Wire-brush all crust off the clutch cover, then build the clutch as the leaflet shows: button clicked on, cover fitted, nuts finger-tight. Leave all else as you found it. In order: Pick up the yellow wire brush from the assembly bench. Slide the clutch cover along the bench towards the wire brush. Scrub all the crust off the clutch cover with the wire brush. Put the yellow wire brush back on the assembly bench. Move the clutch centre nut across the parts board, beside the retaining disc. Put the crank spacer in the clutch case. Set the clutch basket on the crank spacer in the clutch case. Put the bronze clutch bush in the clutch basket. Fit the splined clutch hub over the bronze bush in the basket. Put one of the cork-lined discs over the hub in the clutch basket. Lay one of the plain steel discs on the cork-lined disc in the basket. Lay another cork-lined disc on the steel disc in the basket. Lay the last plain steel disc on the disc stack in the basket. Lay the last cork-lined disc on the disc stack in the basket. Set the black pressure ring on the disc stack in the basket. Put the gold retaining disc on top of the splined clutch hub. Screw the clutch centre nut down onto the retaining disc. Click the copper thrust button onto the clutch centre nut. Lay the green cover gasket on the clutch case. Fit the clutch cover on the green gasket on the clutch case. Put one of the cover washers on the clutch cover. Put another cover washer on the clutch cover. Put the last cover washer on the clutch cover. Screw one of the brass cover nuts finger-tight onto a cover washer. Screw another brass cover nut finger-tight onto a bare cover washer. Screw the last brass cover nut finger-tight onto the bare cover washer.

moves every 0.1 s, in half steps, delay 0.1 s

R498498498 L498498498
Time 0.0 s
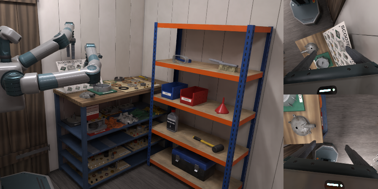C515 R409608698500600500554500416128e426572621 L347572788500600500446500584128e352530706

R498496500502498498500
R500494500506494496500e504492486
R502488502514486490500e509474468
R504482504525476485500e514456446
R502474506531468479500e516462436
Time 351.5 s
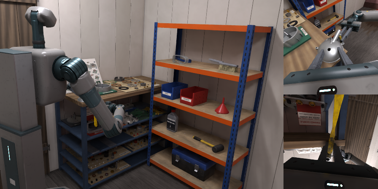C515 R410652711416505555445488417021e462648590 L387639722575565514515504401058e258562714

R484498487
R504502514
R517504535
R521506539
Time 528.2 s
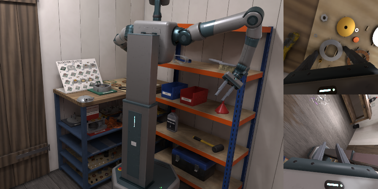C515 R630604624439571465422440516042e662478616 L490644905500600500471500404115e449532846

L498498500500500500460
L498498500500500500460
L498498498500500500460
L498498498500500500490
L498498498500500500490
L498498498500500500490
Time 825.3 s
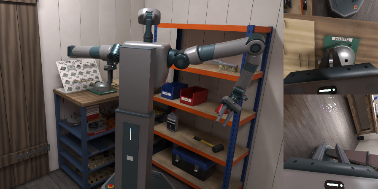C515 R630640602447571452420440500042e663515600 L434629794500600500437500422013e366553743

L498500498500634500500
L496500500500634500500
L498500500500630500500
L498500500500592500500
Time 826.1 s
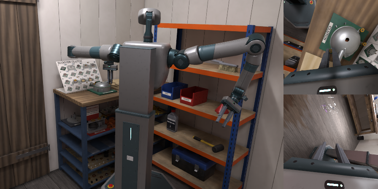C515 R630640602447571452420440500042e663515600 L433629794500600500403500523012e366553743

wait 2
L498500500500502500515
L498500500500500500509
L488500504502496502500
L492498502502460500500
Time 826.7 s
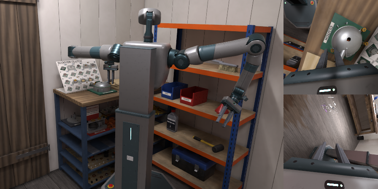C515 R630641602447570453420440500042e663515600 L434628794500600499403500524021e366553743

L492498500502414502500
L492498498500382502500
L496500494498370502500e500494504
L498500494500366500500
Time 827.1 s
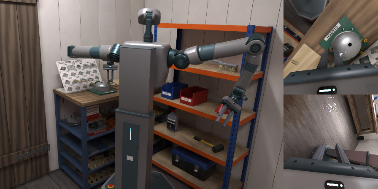C515 R630640603447571452420440500042e663515601 L434628795500600500402500481021e366553743

L498502494498366500500
L498502496500366500500
L498502498500366500500
L500502498500368498500
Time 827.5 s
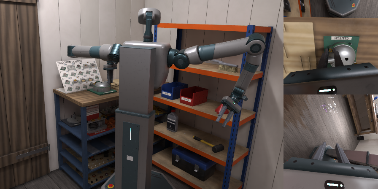C515 R630640602447571452420440500042e663515601 L433628794500600500448500414021e366552743

L500500498500372498500
L500498498500410500500
L498500498500454500479
hold
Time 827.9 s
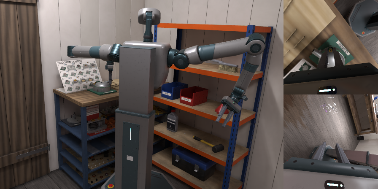C515 R630640602447571452420440500042e663515601 L433628794500600500522500402021e366552743

hold
hold
L498500498500506500500
L498500498500542500500
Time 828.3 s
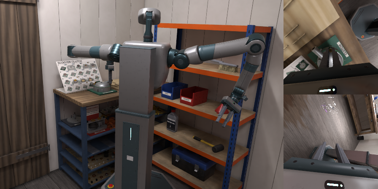C515 R630640602447571452420440500042e663515601 L433628794500600500528500404012e366552743

L498500498500588500500
L500500498500620500500
L500500498500632500500
L500500498500634500500
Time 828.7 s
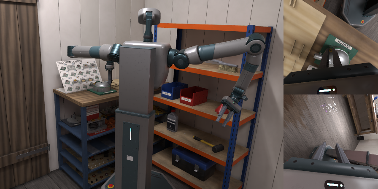C515 R630640602447571452420440500042e663515601 L433628794500600500475500403014e366552743

L498500498500634500500
L498500498500632500500
L498500498500632500500
L498500500500634500500
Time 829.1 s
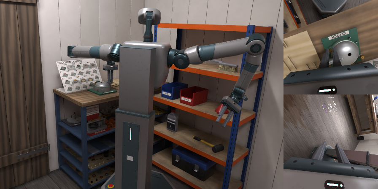C515 R630640602447571452420440500042e663515601 L434628794500600500412500453014e366552743

L498500500500630500500
L498500498500592500500
L498500498500546500500
hold
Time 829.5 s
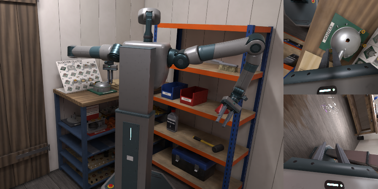C515 R630640602447571452420440500042e663515601 L434628794500600500402500522013e366553743

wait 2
L498500498500500500500
hold
L498500498500500500514
L498500498500500500509
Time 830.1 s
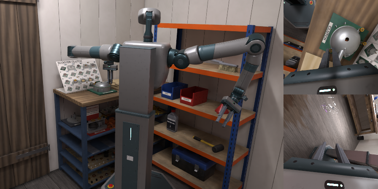C515 R630640602447571452420440500042e663515601 L433628794500600500403500525012e366553743

hold
hold
L492500500500492502500
L492500500500452502500
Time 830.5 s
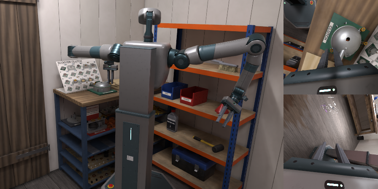C515 R630640602447570452420440500042e663515600 L434628794501600499403501525020e366553743

L492498500500408502500
L492498496500378502500
L496500494500368502500
L498500494500366500500
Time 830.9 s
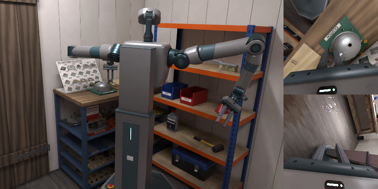C515 R630640603447571452420440500042e663515601 L434628795500600500402500479021e366553743

L498502494498366500500
L498504496498366498500
L500504498500366498500
L500500500500368498500
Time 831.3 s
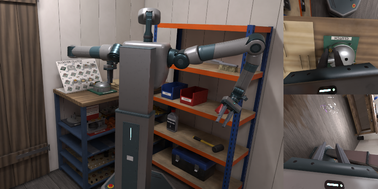C515 R630640602447571452420440500042e663515601 L433628794500600499450499413021e366553743

L500498498500376500500
L500498498500414500500
L500500498500458500479
hold
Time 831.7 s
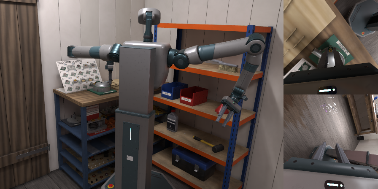C515 R630640602447571452420440500042e663515601 L433628794500600499523499403021e366553743

hold
hold
L500500498500508500500
L500500498500546500500
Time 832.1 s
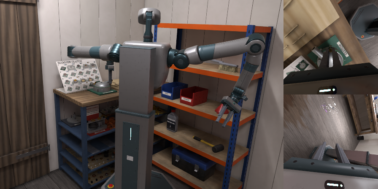C515 R630640602447571452420440500042e663515601 L433628794500600500527499404012e366553743

L500500498500590500500
L498500498500622500500
L498500498500632500500e500494504
L498500498500634500500
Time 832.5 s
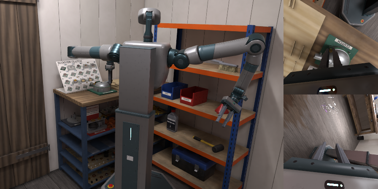C515 R630640602447571452420440500042e663515601 L433628794500600500473500404014e366553743

L500500498500634500500
L498500498500632500500
L498500498500632500500
L498500500500634500500
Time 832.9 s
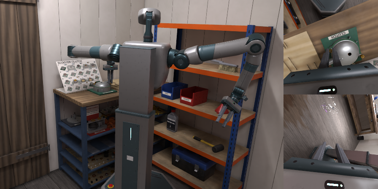C515 R630640602447571452420440500042e663515600 L434628794500600500411500455014e366552743

L498500500500628500500
L498500498500588500500
L498500498
L498500498500512500500
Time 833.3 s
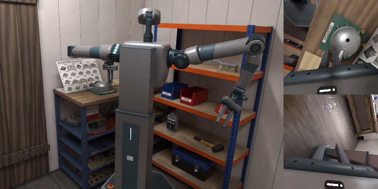C515 R630640602447571452420440500042e663515600 L433628794500600500402500522013e366553743

hold
hold
L498500500500500500514
L498500500500500500509
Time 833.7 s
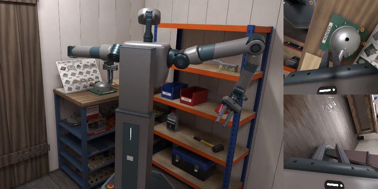C515 R630640602447571452420440500042e663515600 L434628794500600500403500524013e366553743

hold
hold
L488500502502492502500
L488500502502454502500
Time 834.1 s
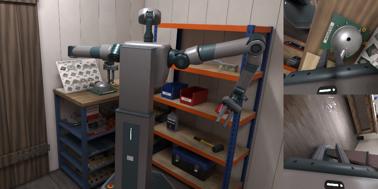C515 R630640602447570452420440500042e663515600 L435628794501600499403501524025e366553744

L488498502502410504506
L492498498500378502500
L496500494498368500500
L498500494498366500500
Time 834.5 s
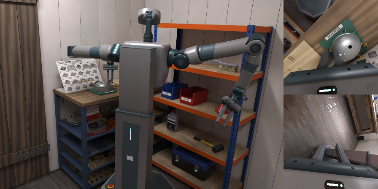C515 R630640603447571452420440500042e663515601 L433628795500600500405500469020e366553743

L498502494498366500500
L498504496500366500500
L500502498500368500500
L500500500502368500500
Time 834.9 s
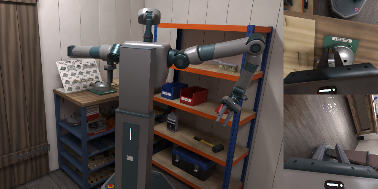C515 R630640602447571452420440500042e663515601 L433628794500600499460499409021e366553743

L500498500502376500500
L498498498502414500500
L498500498500458498479
hold
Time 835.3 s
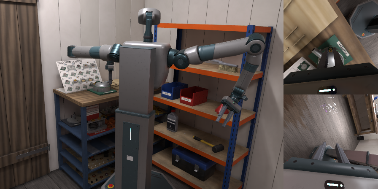C515 R630640602447571452420440500042e663515601 L433628794500600500525500403021e366553743

L500500500500498500500
hold
L500500498500508500500
L500500498500546500500
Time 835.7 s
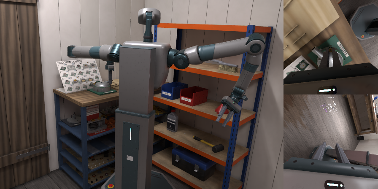C515 R630640602447571452420440500042e663515600 L433628794500600500527500404013e366553743

L500500498500590500500
L500500498500622500500
L498500498500632500500
L498500498500634500500
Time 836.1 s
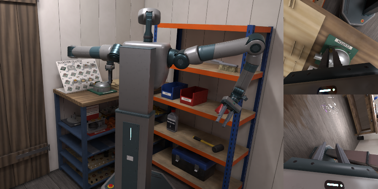C515 R630640602447571452420440500042e663515601 L434628794500600500473500404014e366553743

L498500498500634500500
L498500498500632500500
L498500498500632500500e500496502
L498500500500634500500
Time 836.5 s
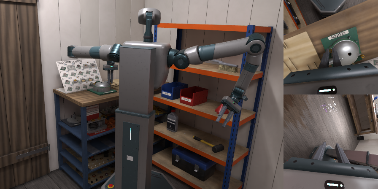C515 R630640602447571452420440500042e663515600 L434628794500600500410500456014e366553743

L498500500500626500500
L498500498500588500500
L498500498
hold
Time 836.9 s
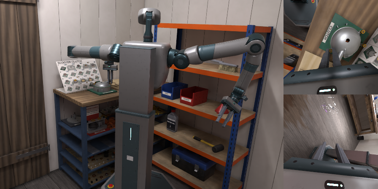C515 R630640602447571452420440500042e663515601 L434628794500600500402500521013e366553743

L498500500500504500500
hold
hold
L498500500500500500514
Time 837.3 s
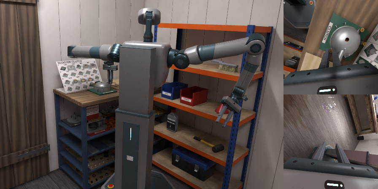C515 R630640602447571452420440500042e663515601 L433628794500600499403500524013e366553743

L498500500500500500509
hold
L492500502
L492500502502492502500
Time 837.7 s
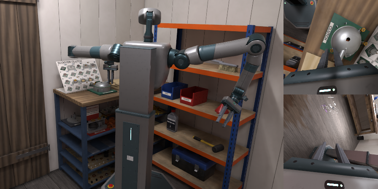C515 R630640602447570452420440500042e663515600 L434628794500600499403501524020e366553744

L492498502502454502500
L492498500502410502500
L492498498500380502500
L496500494500370500500
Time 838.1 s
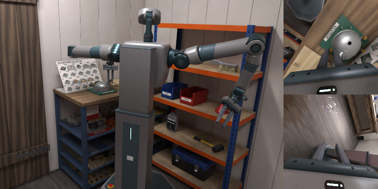C515 R630640603447570452420440500042e663515601 L434628794500600500401500489021e366553743

L498500496500368500500
L498502494500366500500
L498504494500366500500
L500502496500366498500
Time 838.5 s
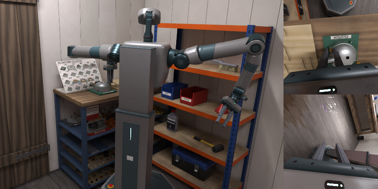C515 R630640602447571452420440500042e663515601 L433628794499600500441500419021e366553743

L500502498500368498500
L500498500500376498500
L500498500500414500500
L500500500500458500479
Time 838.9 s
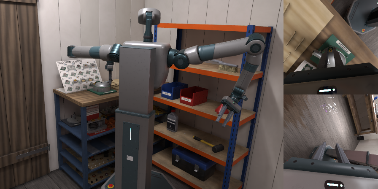C515 R630640602447571452420440500042e663515601 L433628794500600500517500402022e366553743

hold
L498500498
hold
L498500498500506500500
L498500498500546500500
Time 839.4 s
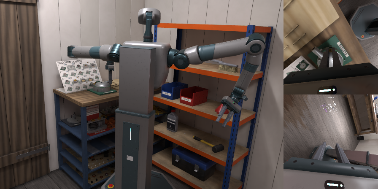C515 R630640602447571452420440500042e663515600 L434628794500600500527500404013e366553743

L498500498500590500500
L498500498500622500500
L500500498500632500500
L500500498500634500500e500494504
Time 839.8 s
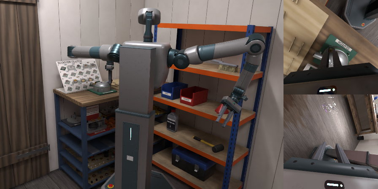C515 R630640602447571452420440500042e663515601 L433628794500600500483500401014e366553743

L500500498500634500500
L498500498500632500500
L498500498500632500500
L498500500500632500500
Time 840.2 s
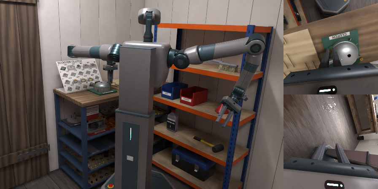C515 R630640602447571452420440500042e663515601 L434628794500600500415500447014e366552743

L498500500500626500500
L498500498500588500500
hold
hold
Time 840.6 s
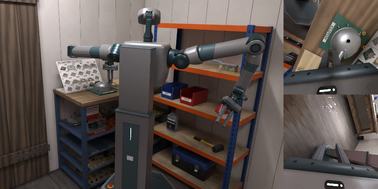C515 R630640602447571452420440500042e663515601 L434628794500600500402500519013e366552743

L498500500500504500500
hold
hold
L498500500500500500514
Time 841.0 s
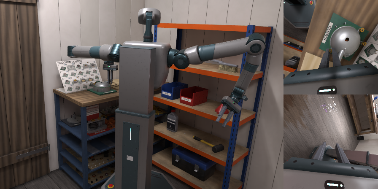C515 R630640602447571452420440500042e663515600 L433628794500600499403500524013e366552743

L498500500500500500509
hold
L492500502
L492500502502492502500
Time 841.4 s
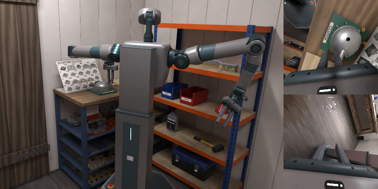C515 R630640602447570452420440500042e663515600 L434628794500600499403501524021e366553744

L492498502502454502500
L492498500502410502500
L492498498500380502500
L496500496500368500500
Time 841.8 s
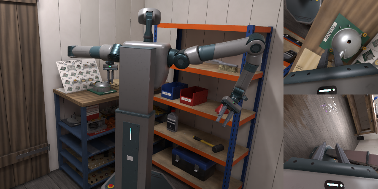C515 R630640602447570452420440500042e663515601 L434628794500600500400500499021e366552743

L498502494500366500500
L498502494498366500500
L498504494498366500500
L500504496500368498500
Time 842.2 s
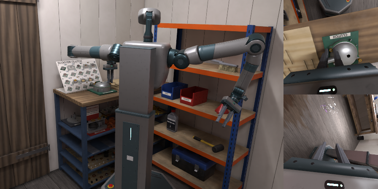C515 R630640602447571452420440500042e663515601 L433628794500600500433500426021e366553743

L500500500502368500500
L500498500502376500500
L500498498500414500500
L500500498500458498479
